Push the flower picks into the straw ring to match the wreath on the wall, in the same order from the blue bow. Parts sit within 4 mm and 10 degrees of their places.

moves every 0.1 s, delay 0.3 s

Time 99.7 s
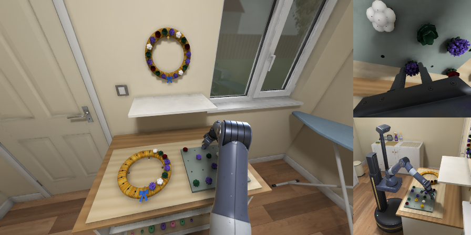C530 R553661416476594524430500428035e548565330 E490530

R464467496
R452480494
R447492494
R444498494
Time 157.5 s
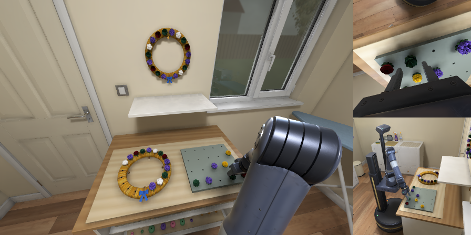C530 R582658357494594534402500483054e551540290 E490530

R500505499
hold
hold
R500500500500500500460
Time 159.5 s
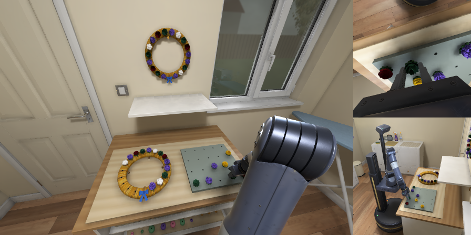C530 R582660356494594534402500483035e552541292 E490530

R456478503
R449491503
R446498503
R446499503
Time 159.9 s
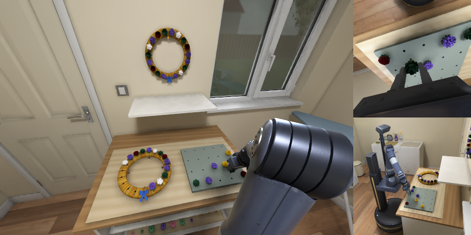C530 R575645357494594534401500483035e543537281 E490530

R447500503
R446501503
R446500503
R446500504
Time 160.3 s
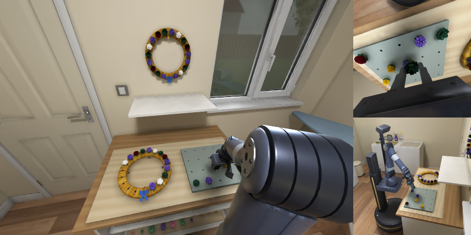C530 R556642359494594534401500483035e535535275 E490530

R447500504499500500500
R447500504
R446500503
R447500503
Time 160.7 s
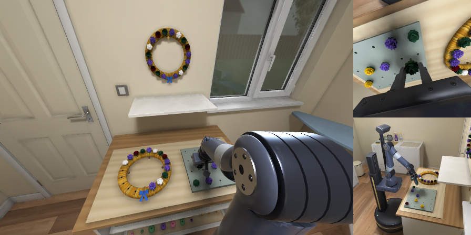C530 R532642360495594534401500483035e532535274 E490530

R447500504
R446500504
R447500504
R446500504
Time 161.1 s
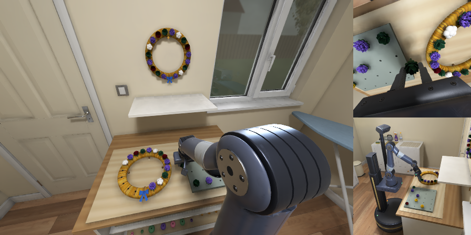C530 R506642362495594533401501483035e528535278 E490530

R447500504
R447499503
R447499503
R448499503
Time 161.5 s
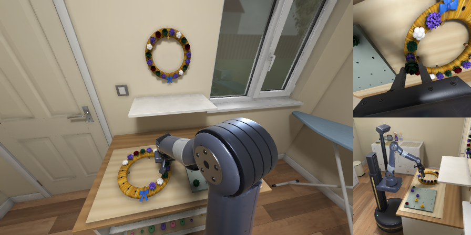C530 R482642364495594533401501483035e520537285 E490530

R447499504
R447499504
R446500503
R447500503
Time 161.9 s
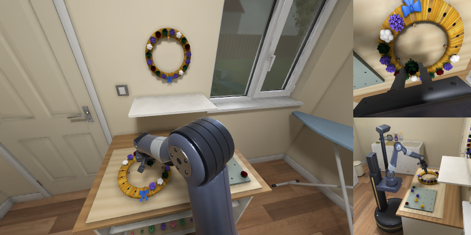C530 R459642366495594533401500483035e509542291 E490530

R448500503
R450502503
R460509503
R471515502
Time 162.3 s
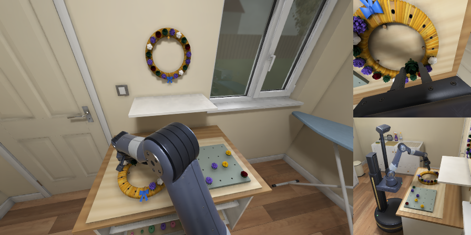C530 R436642367495594533401500483035e495549297 E490530

R485514501
R495511500
R500505500
hold
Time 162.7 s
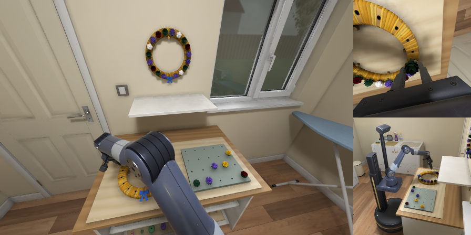C530 R419645369495594533401500483035e483558301 E490530

R501499499
hold
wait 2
R502499499
hold
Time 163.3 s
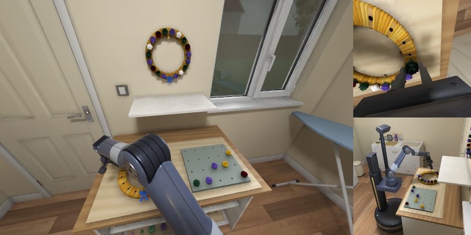C530 R416650369494594533401500483035e481560302 E490530

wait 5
R501505501
R501511502
R502514502
R501512500
R501512499
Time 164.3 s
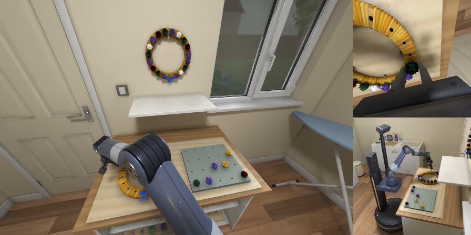C530 R416650369494594533401500483035e481560302 E490530

R501512499
R501515500
R501521500
R501522500
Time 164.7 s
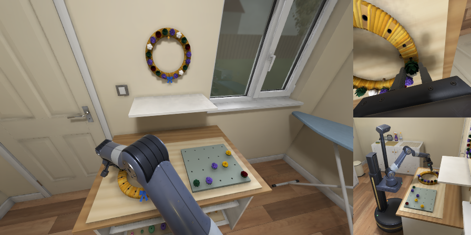C530 R416656369494594533401500483035e480562303 E490530

R502521499
R502516499
hold
hold
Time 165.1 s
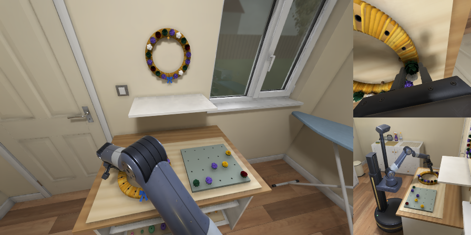C530 R416661370494594534401500483035e478564305 E490530

R502505499
R502499499498500499512
R502498499
hold
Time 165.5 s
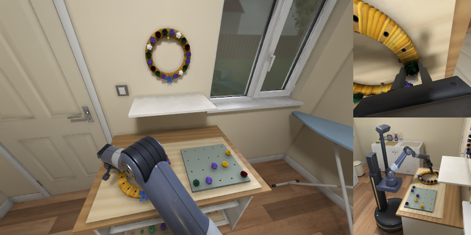C530 R416662370494594535401500483035e478564305 E490530

hold
R501497500
R501492500
R502484499
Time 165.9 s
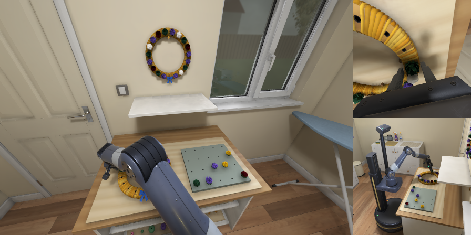C530 R416661370494594533401500483047e478564304 E490530

R508473499
R517466500
R533473501
R549484502
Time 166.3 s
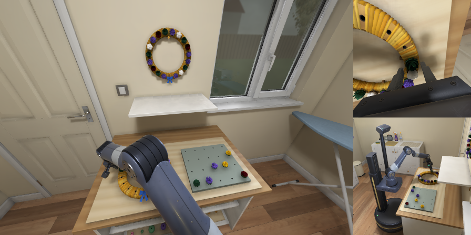C530 R417657369494594533401500483047e479563304 E490530

R556494501
R557498501500500500507
R557500501
R556500502
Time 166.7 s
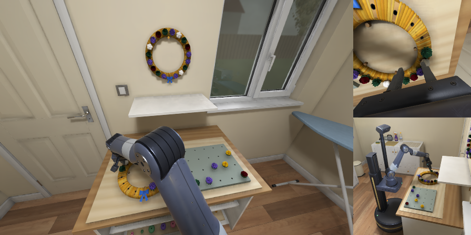C530 R433647370494594533401500483047e490553300 E490530

R558499502
R557499502
R556500501
R558500501
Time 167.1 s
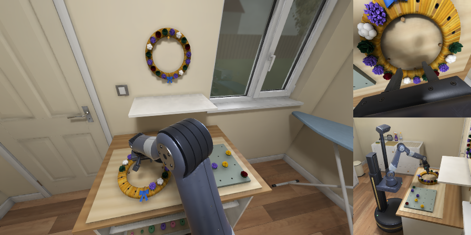C530 R457647371494594533402500483054e503545297 E490530

R556499502
R557499502
R556500502
R556500502
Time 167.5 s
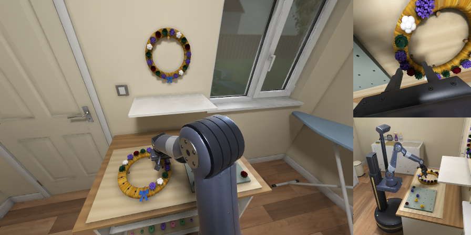C530 R482647371494594533402500482054e515541293 E490530

R556499502
R556499502501500500500
R556500501
R555500502
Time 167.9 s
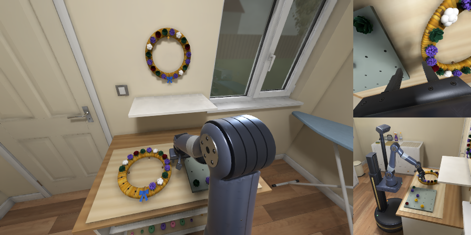C530 R506647372494594533402500483054e524538289 E490530

R557500502
R557500502
R555501502
R553504502
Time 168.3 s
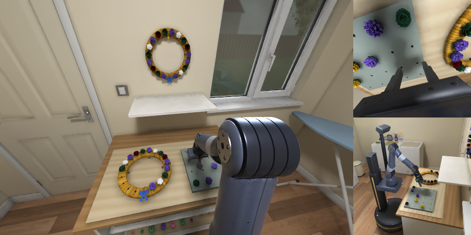C530 R530647373493594534402500482054e531537288 E490530

R545510502
R534516501
R519516501
R507513500
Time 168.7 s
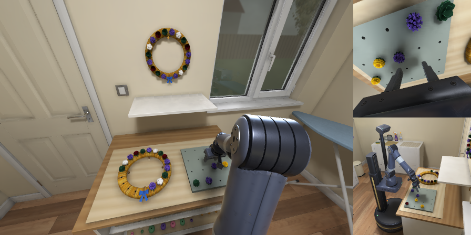C530 R554649373494594534402500482054e539538290 E490530

R501507499
R500502499
hold
hold
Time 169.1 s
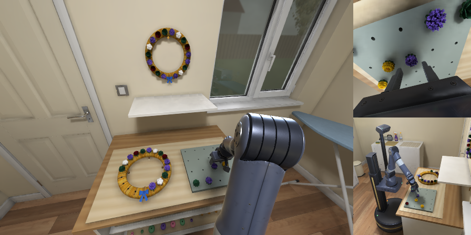C530 R561655374494594533402500482054e543541296 E490530

hold
hold
R499500500
hold
R499500500
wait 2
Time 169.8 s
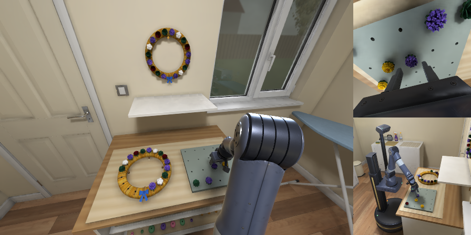C530 R561655374494594534402500483054e543541296 E490530

R501504501
R501509502
R500513502
R500515500500500500492
R500513500
R500510499
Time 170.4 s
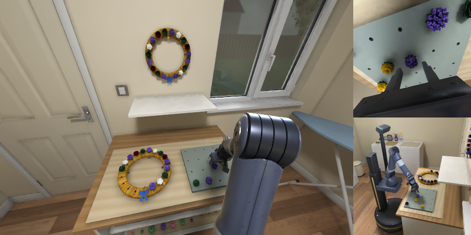C530 R561657374494594534402500483054e544542298 E490530

hold
R500501499
R500500500
R500500500500500500460
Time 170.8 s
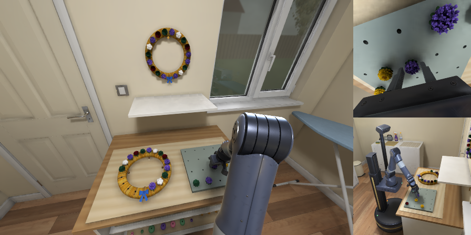C530 R561663375494594534402500483046e545544302 E490530

R500500500500500500460
R500499499500500500460
hold
hold
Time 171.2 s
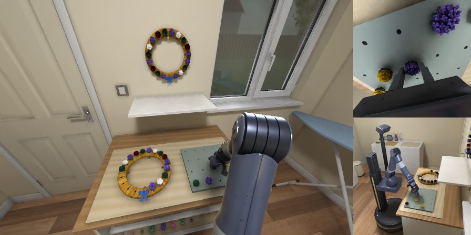C530 R561663375494594534402500482036e545544302 E490530

R500500500
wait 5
R500493499
R500485499
R500473500
R497463500
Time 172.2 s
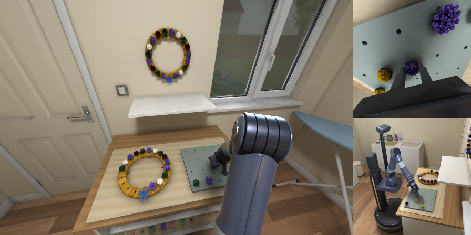C530 R561663375494594533402500483035e545544302 E490530

R483460497
R468465495
R457478494
R450491493
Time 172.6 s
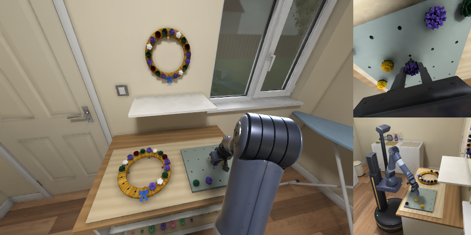C530 R560653375494594534402500483035e542541295 E490530

R447498493
R447499493
R447500493
R447500493
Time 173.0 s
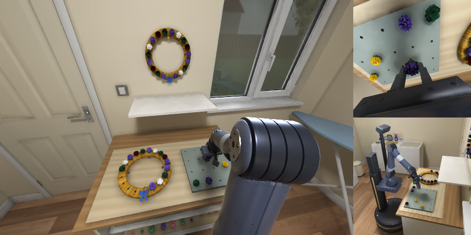C530 R543642372495594534401501483035e535537285 E490530

R447500493
R447500493
R448500493
R448500493
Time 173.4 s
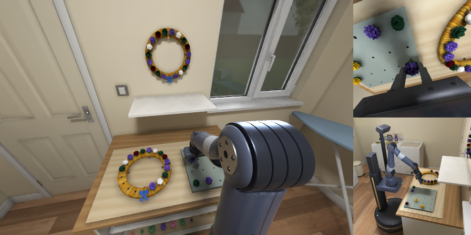C530 R520642370495594534402501483035e530536283 E490530

R447500493
R447499493
R448500493
R447500493
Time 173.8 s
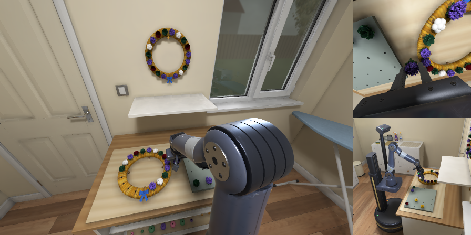C530 R496642367495594534402501483035e524537283 E490530

R447500493
R448499493
R449499493
R447499493
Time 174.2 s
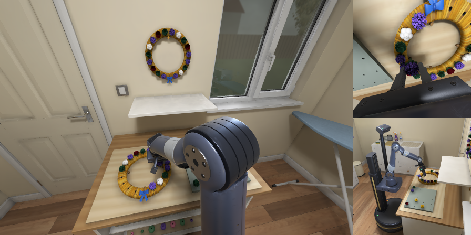C530 R473642364494594534402500483035e516539287 E490530

R447500493
R449500493
R449500493
R450502494
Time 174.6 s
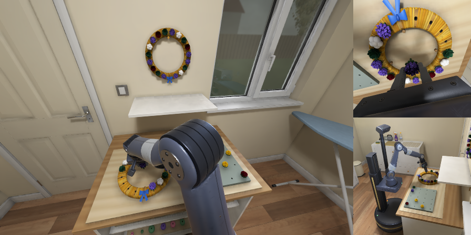C530 R450642361494594534401500483035e504543290 E490530

R460509495
R471515496
R485514498
R495511499
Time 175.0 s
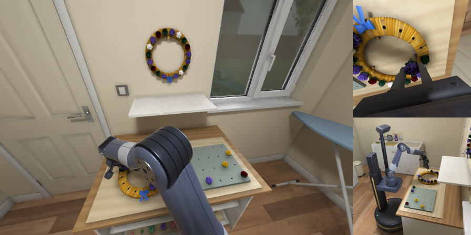C530 R427643359494594534401500483035e491549293 E490530

R500505499
hold
hold
hold
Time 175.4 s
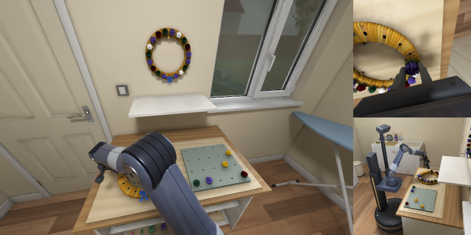C530 R419649358494594534402500483035e485554295 E490530

R501500500
hold
hold
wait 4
R502498499
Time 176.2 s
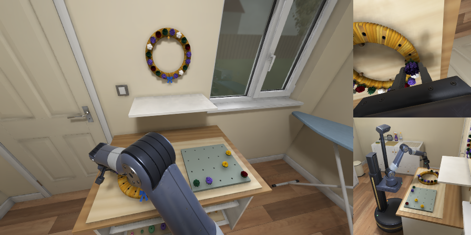C530 R419650358494594534402500483035e484554295 E490530

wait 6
R501506502
R501512503
R501514502
R501512500
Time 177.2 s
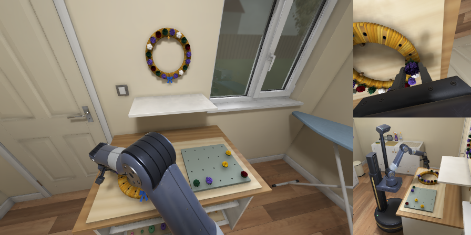C530 R419650358494594534402500482035e485554295 E490530

R501512500
R501513500
R501515500
R501521499
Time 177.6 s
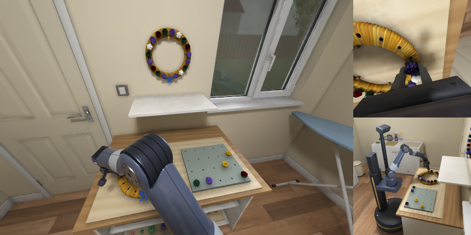C530 R419655359494594534402500482035e483556297 E490530

R501522499
R501520499
R502516499
hold
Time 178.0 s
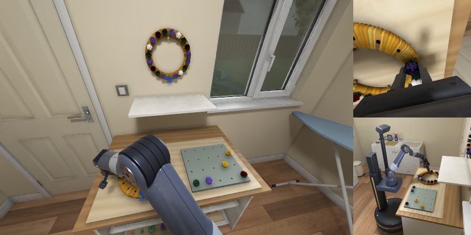C530 R418660359493593535402500482035e481558298 E490530

hold
R501505499
R501499499498500499512
R501498499
hold
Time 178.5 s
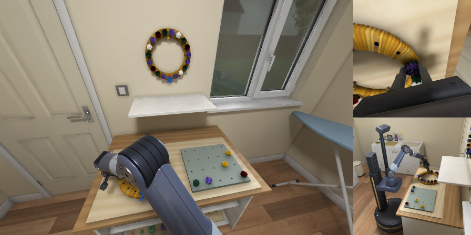C530 R418662359493593535402499482035e480559299 E490530

hold
R502498500
R501493500
R502486500
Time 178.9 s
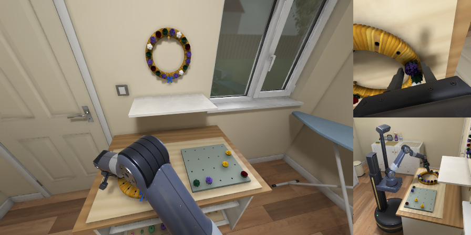C530 R419661359494594534402500482047e481559298 E490530

R506474499
R514467499
R530472500
R545484501
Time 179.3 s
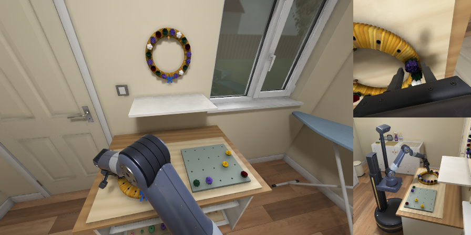C530 R419659359494594534402500482047e482558298 E490530

R553493500
R554498500
R555499500
R555499500500501500507
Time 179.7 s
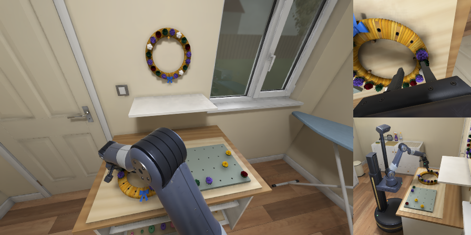C530 R428648359494594534402500482047e492549294 E490530

R554500500
R554500500
R555500501
R555499501
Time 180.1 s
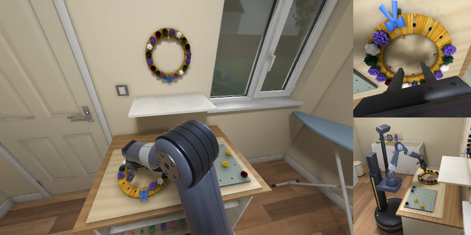C530 R454647359494594534402500483047e506542290 E490530

R553499500
R554500500
R554500500
R554500501
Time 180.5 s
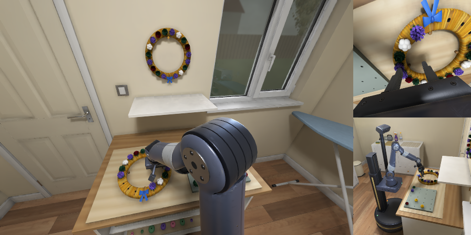C530 R477647359494594534401500483054e517538285 E490530

R553499501
R553499501
R553500500
R554500501
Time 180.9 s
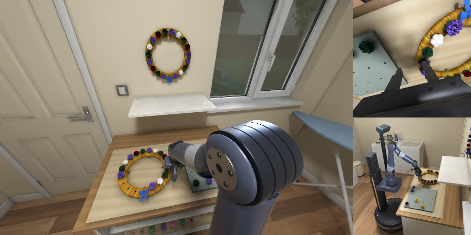C530 R500647359494594534401499483054e526536280 E490530

R553500501
R553500501
R553500501
R554500501
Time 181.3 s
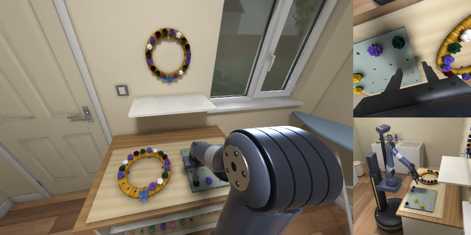C530 R521647359494594534401500483054e531535277 E490530

R554500501
R554499502
R554499502
R554500501500500500500
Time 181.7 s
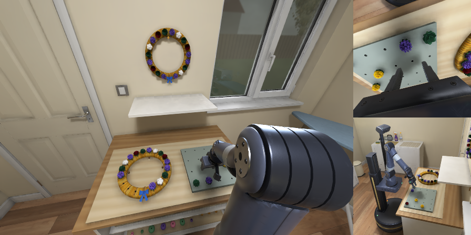C530 R547647359494594534401500483054e535535278 E490530

R554500501
R553500502
R553502501500500499500
R549505501
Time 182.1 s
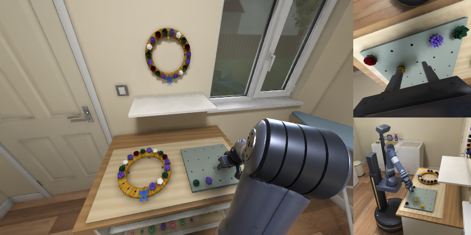C530 R570647359494594533401499483054e542537283 E490530

R541511501
R529516501
R516516500
R506511500
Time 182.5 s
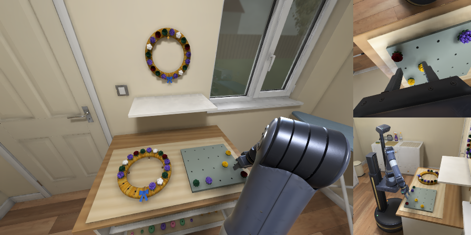C530 R590648359494594533402499483054e553540289 E490530

R501505499
hold
hold
R499500500
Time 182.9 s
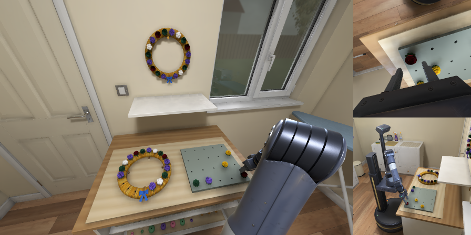C530 R601654359494594533402500483054e560544293 E490530

R499501500
R499504500
R499509500
R500513500
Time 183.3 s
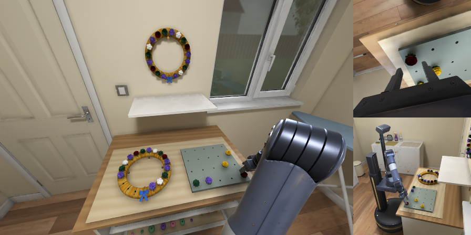C530 R601655359494594533401500483054e560544294 E490530

R500515500500500500492
R500514499
R500510499
R500505499
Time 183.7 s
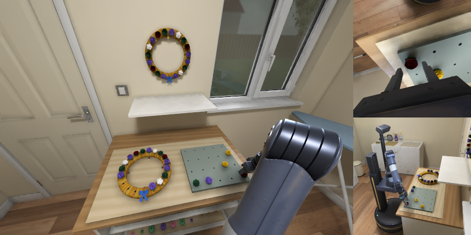C530 R601659360494594533401500483054e561545295 E490530

hold
hold
R499500500500500500460
R499500500500500500460
